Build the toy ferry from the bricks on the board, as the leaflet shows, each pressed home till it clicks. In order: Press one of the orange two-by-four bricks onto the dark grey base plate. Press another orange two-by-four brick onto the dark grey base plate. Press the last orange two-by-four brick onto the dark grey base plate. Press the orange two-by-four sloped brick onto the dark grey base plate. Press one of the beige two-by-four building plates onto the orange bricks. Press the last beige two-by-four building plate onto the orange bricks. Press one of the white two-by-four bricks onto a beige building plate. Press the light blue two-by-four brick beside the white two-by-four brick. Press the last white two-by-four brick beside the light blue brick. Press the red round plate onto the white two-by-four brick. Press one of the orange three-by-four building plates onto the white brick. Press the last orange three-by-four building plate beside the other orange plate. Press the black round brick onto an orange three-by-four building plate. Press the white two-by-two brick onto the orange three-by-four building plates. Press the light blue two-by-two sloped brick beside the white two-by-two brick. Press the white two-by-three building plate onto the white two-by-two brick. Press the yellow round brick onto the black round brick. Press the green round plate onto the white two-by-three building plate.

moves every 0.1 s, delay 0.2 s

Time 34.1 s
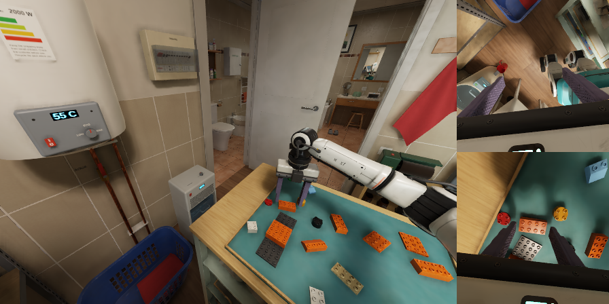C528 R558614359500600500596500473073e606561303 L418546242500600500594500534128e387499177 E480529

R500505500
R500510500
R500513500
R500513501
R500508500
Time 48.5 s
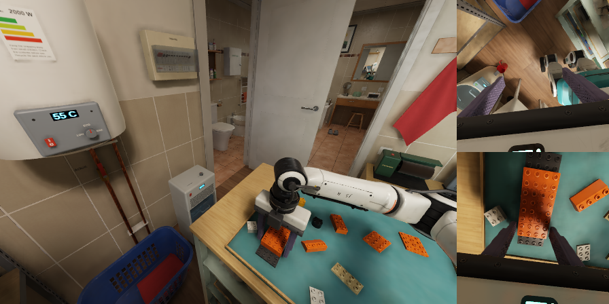C528 R534618320500600500579500438073e606563303 L418546242500600500594500534128e387499177 E480529

R500493500
R500480500
R509475503500505500500
R526481508500514500500
R541489513500521500500
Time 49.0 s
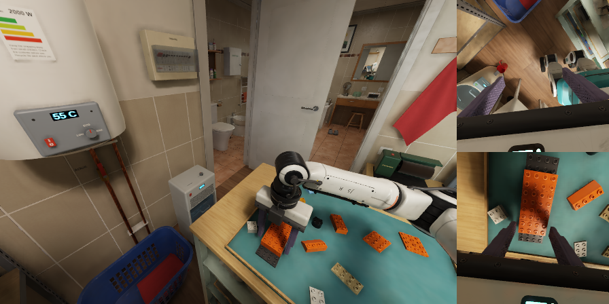C528 R536611321500600500577500436073e607561303 L418546242500600500594500534128e387499177 E480529

R550494515500525500500
R554497516500527500500
R554500516500528500500
R554502517500528500500
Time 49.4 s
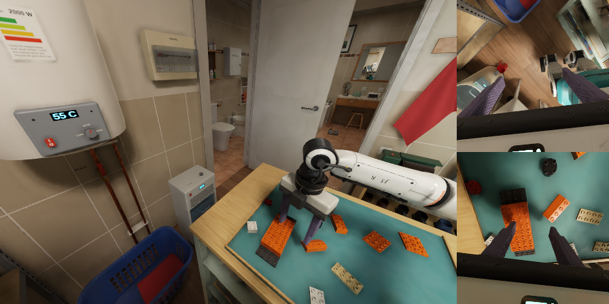C528 R556608327500600500549500413073e621552290 L418546242500600500594500534128e387499177 E480529

R554503517500527500500
R554505516500527500500
R553508516500527499500
R548510515500525499500
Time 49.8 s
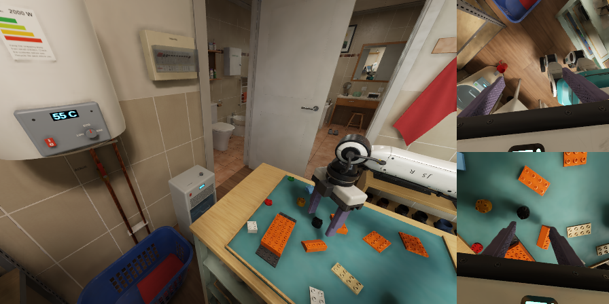C528 R580609335499600500508500400073e629543278 L418546242500600500594500534128e387499177 E480529

R539511511500520500500
R526509507501513499500
R511504503501506499500
hold
